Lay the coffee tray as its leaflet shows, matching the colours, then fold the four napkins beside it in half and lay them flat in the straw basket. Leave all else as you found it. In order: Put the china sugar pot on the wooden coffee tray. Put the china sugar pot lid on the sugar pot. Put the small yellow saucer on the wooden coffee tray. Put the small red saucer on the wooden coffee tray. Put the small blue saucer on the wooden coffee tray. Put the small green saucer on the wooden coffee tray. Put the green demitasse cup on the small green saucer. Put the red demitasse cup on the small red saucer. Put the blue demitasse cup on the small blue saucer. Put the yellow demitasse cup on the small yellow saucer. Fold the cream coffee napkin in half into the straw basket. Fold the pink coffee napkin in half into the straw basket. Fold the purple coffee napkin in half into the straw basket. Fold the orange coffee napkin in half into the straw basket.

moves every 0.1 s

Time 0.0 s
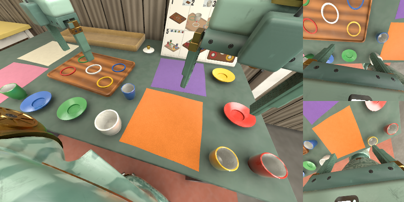C554 R533537278500600501586501449110e596497244 L445544326500600499586500449110e394485275 E531554

L500499499
B500502501
R500499499 B498506502
B496512505
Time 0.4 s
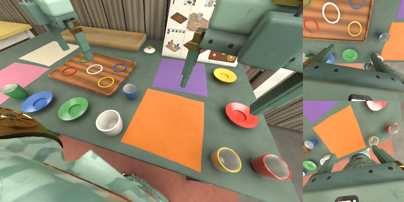C554 R533537278499600501586501449110e596497243 L445544326500600499586500449110e395485275 E531554

B495518508
B494523510
B492529512
L499500500 B490534513
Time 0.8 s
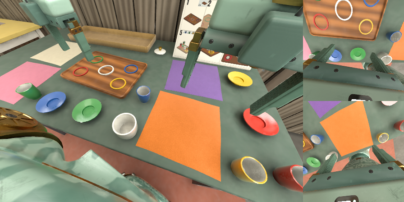C554 R533537278499600501586501449110e596497244 L445544326500600499586500449110e394485275 E531554

B489538515
B488542518
B486546519
B485548520
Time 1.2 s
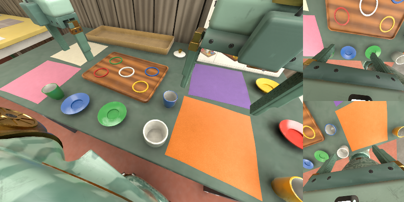C554 R533537278499600501586501449110e596497243 L445544326500600499586500449110e394485275 E531554

B485550520
B485551521
B485552521
B485551521
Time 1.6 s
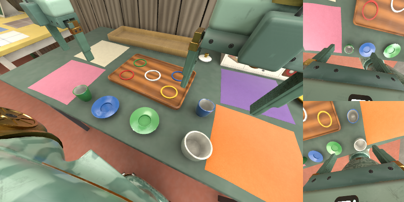C554 R534537278500600501586501449110e596497244 L445544326500600499586500449110e394485275 E531554

B485550521
B486549520
B487546519
B487543518
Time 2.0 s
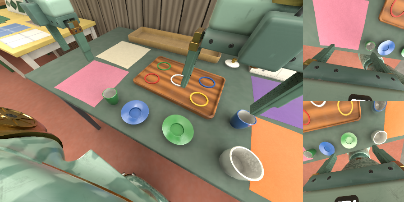C554 R534537278500600501586501449110e596497243 L445544326500600499586500449110e394485275 E531554

B488540516
B490535514
B492530513
B493525510
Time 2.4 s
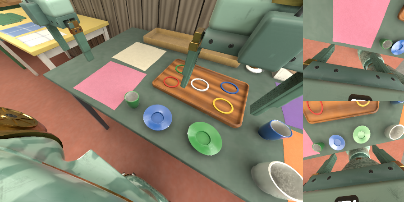C554 R534537278500600501586501449110e598497243 L445544326500600499586500449110e396485275 E531554

B494520508
B496513506
B498507503
hold
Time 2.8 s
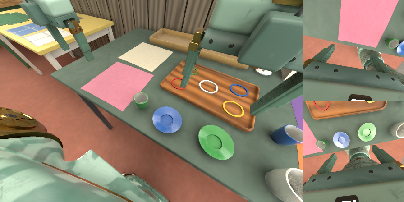C554 R534537278500600501586501449110e596497244 L445544326500600499586500449110e394485275 E531554

hold
hold
hold
R508502494500502500500
R518505487500505500500
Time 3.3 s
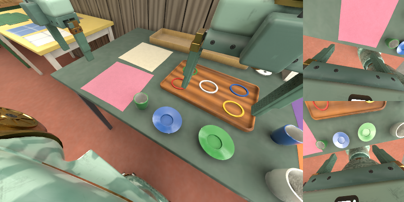C554 R535537277500600501585501448110e598498243 L445544326500600499586500449110e394485275 E531554

R526507482500507500500
R531508479500509500500
R534508476499510500500
R536509474499510500500
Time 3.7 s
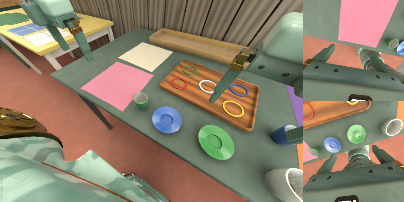C554 R548541269499600501578501437110e610502232 L445544326500600499586500449110e394485275 E531554

R536510474499510499500
R537510474499511499500
R537510475499511499500
R536511475499510499500
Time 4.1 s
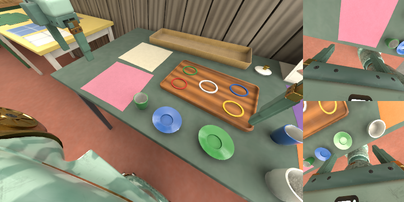C554 R565546258500600501566501425110e621508215 L445544326500600499586500449110e394485275 E531554

R534515476500510500500
R532519477500510500500
R528522480499509499500
R523523485499506499500
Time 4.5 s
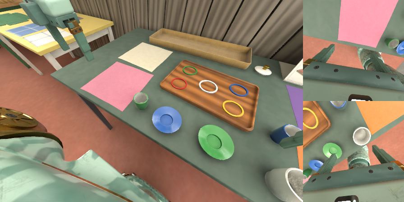C554 R578553249499600501556501417110e628516197 L445544326500600499586500449110e394485275 E531554

R518523488499504499500
R514521490500504500500
R510517493500503500500
R507513495500502499500
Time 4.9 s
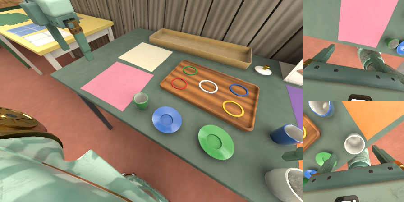C554 R586564244499600500550500413110e629523187 L445544326500600499586500449110e394485275 E531554

R504507497
hold
hold
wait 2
E498500
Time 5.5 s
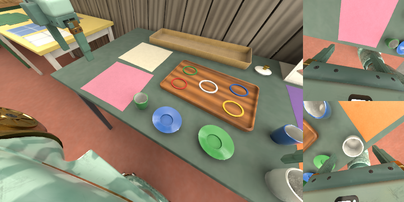C554 R587566243500600500549500413110e629524186 L445544326500600499586500449110e394485275 E531554

E481496
E451490
E418482
E396478
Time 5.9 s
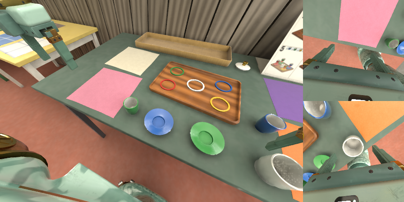C552 R583566257500600500563500422110e635525207 L430545314500600499593500464110e388485256 E521551

E391477
E406480
E437487
hold
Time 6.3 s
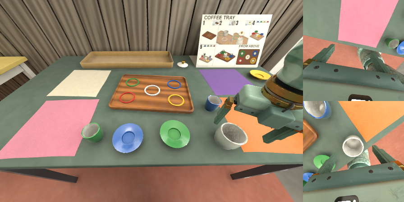C547 R567568284500600500588500452110e633526258 L403547278500600499600500503110e387487208 E499547

hold
hold
hold
hold
hold
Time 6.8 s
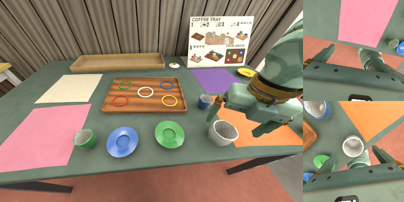C546 R563568288500600500591500459110e631527267 L400547271500600499599500510110e389487200 E494546

R500507501500500500495
R500515501500500500489
R501520501
R501521501500501501497
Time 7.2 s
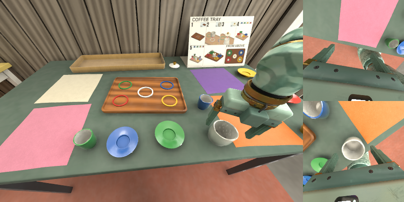C546 R563574289500600500591500459099e631529267 L400547271500600499599500510110e389487200 E494546

R500520500
R500518500
R500515500500500500500
R500511499
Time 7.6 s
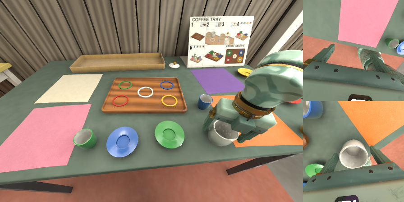C546 R563582289500600500591500458096e632533267 L400547271500600499599500510110e389487200 E494546

R500505499
R500501499500500500497
hold
hold
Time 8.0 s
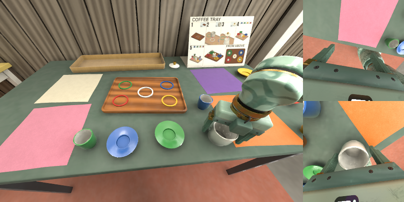C546 R563584289500600500591500458093e632533267 L400547271500600499599500510110e389488200 E494546

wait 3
R500500500500500500495
hold
R500499500500500500495
hold
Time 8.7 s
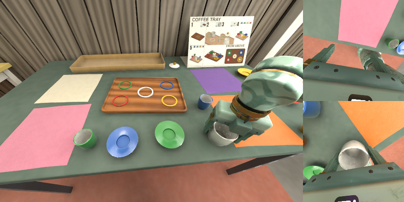C546 R563584289500600500591500458083e632533267 L400547271500600499599500510110e389487200 E494546

R500499499500500500495
hold
R500500500500500500495
hold
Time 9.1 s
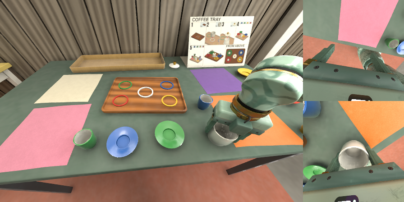C546 R563584289500600499591500458073e632533267 L400547271500600499599500510110e389488200 E494546

R500500499500500500495
hold
hold
hold
R500489500500500500495
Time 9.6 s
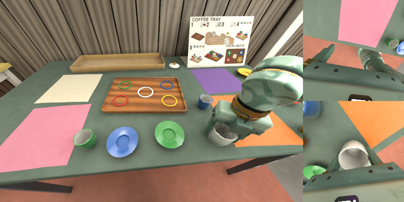C546 R563584289500600500591500458072e632533267 L400547271500600499599500510110e389487200 E494546

R500477500
R497468503
R493464506500499500500
R483469515500497500500
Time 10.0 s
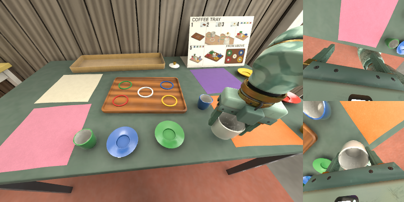C546 R562574290499600500591500458072e630528269 L400547271500600499599500510110e389487200 E494546

R473478523500495500500
R468489528501494500500
R466496529501494500500
R465500530501494500500
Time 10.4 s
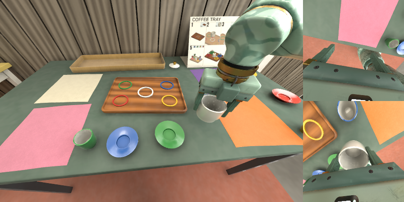C546 R550565300500600499594500465072e617522283 L400547271500600499599500510110e389487200 E494546

R464500530501494500500
R464500530501494501500
R465500530501494501500
R465501530501494501500
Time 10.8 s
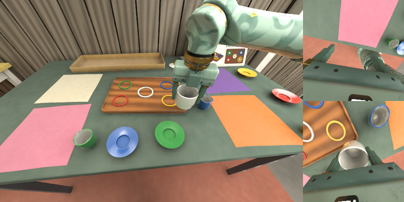C546 R532565315500600499597500475072e601520294 L400547271500600499599500510110e389487200 E494546

R465501531501494500500
R465500531501494500500
R465500530501494501500
R466501530502494501500
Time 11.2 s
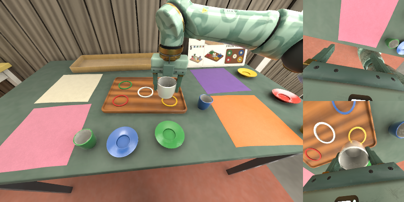C546 R516565329500600499599500484072e582518300 L400547271500600499599500510110e389487200 E494546

R466502530502495500500
R469505527501495500500
R473508524501495501500
R478511520501496501500
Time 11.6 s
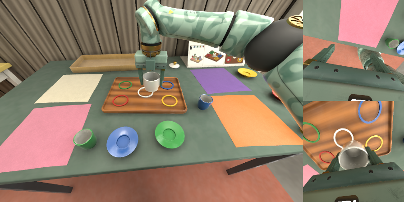C546 R503568341500600499600500492072e564519302 L400547271500600499599500510110e389487200 E494546

R482514515501497500500
R487513511501498500500
R491511508501498500500
R496507504
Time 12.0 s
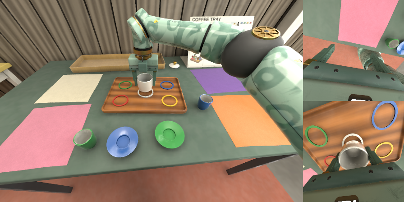C546 R496573346500600500600500496072e554523302 L400547271500600499599500510110e389487200 E494546

hold
hold
R500499500
hold
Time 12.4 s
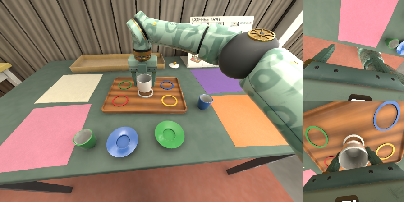C546 R496574346500600500600500496072e553524302 L400547271500600499599500510110e389487200 E494546

hold
hold
hold
R501498499
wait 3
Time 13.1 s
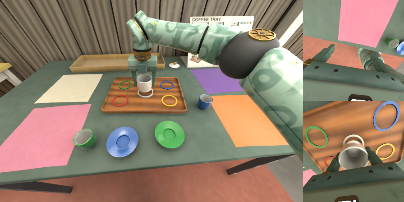C546 R496574346500600500600500496072e554523302 L400547271500600499599500510110e389487200 E494546

R500502500
R501506501
R501509502
R501510502
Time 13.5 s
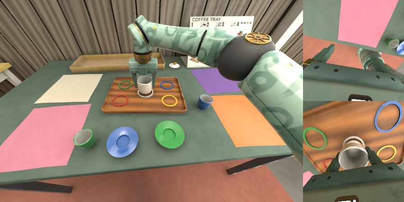C546 R496577347500600500600500496072e553525303 L400547271500600499599500510110e389487200 E494546

R501509501
R501507500
R500506499
R500505499
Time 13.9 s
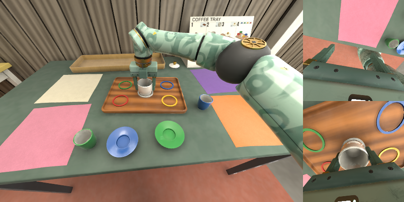C546 R496580347500600500600500496072e554527303 L400547271500600499599500510110e389487200 E494546

hold
hold
R500500500500500500523
hold
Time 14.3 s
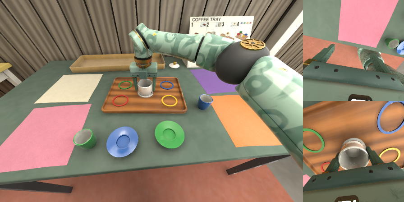C546 R496581348500600500600500496090e554528303 L400547271500600499599500510110e389487200 E494546

hold
hold
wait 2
R500488499
R501477499
